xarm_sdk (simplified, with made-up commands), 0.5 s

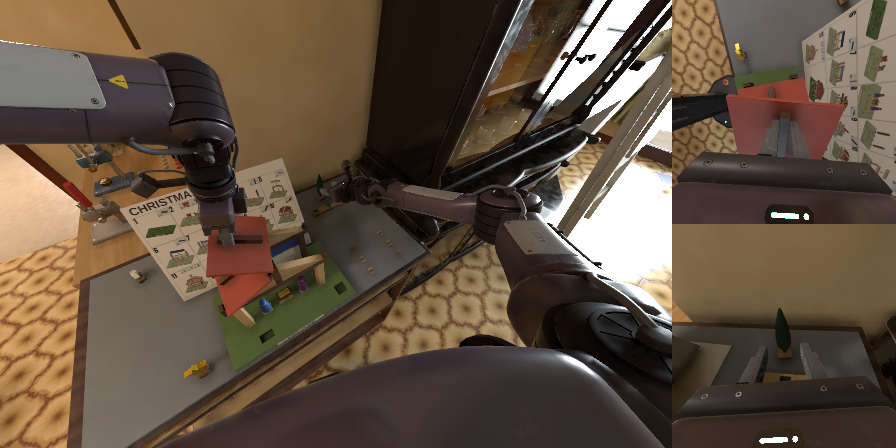R 754 -193 103, 79 35 -50, 41 -91 0, 46. L 453 104 305, -1 18 -98, 100 0 -1, 13. Base. Head -18 50. Camera 130 -24 675, 60 -19 -77, -30 -95 0
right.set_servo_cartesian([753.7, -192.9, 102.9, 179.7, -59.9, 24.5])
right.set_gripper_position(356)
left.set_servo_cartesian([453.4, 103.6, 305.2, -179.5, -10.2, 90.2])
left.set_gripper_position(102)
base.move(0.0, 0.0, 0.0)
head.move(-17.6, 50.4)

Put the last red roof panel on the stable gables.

right.set_servo_cartesian([753.5, -193.4, 102.9, 179.7, -59.8, 24.5])
left.set_servo_cartesian([467.6, -0.1, 269.1, -180.3, -11.9, 103.3])
left.set_gripper_position(1)
